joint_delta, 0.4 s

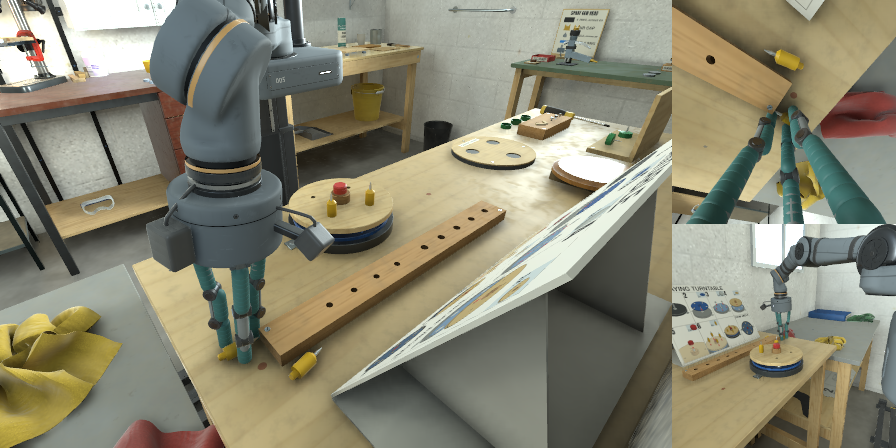R joints 39 -9 75 41 -26 73 57, 619 -388 876, -1 -10 -99, 97 -26 1, 22. Torso joints 820. Base. Camera 911 -472 1213, -66 52 -54, 63 77 -3

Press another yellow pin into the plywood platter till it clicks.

R506495476523506498494489 B500500500
